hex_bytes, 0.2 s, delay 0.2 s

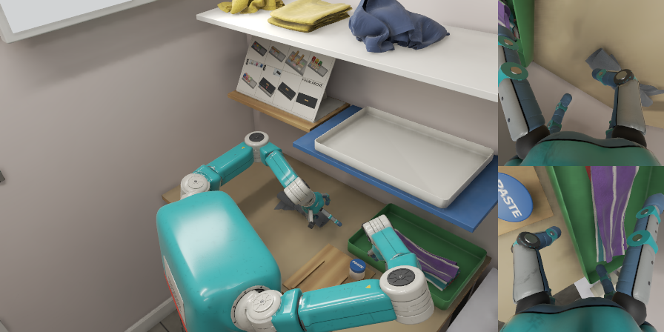R 367 1043 870, 34 90 27, 91 -25 -32, 77, tips 0 -45 123, 94 0 111, 0 45 123, -95 0 110. L 180 1045 1118, 44 80 40, -67 59 -45, 47, tips 0 30 123, 96 0 108, 0 -30 123, -92 0 112. Base. Camera 1153, -5 59 80, 100 8 0

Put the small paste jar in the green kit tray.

7D47397F084979B93E61D8008008008008008008008008008008008006EE8707F27B081E8039F7800800800800800800800800800800800800800800800
